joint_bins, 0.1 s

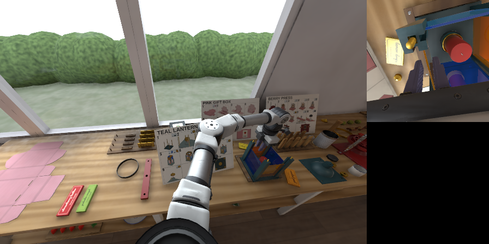R joints 19 90 92 64 89 89 8, 654 -500 119, 0 0 -100, -100 0 0, 18. Torso joints 671. Base. Head -7 39. Camera 255 -10 674, 77 -9 -63, -12 -99 0

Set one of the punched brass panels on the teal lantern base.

128 133 125 127 125 133 128 42 128 128 128 128 128 128
